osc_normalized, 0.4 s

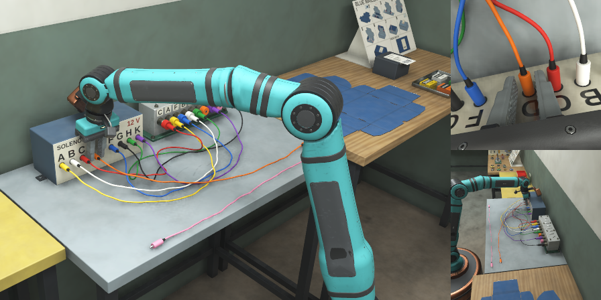R 822 102 65, 16 -4 -99, 25 97 0, 22. Camera -126 1131 865, 41 -77 -49, -86 -50 6

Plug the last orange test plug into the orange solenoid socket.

[-0.262, -0.252, 0.186, 0.013, -0.002, -0.231, 0.59]
